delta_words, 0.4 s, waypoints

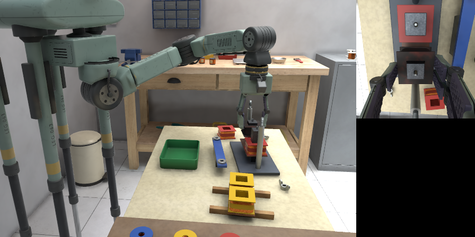R 223 317 859, 0 100 1, -100 0 3, 55. Base. Camera 429, 0 33 94, 100 1 0

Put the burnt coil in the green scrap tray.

R left 7 up 73 near 1 tipaway 0 close 6 B500500500
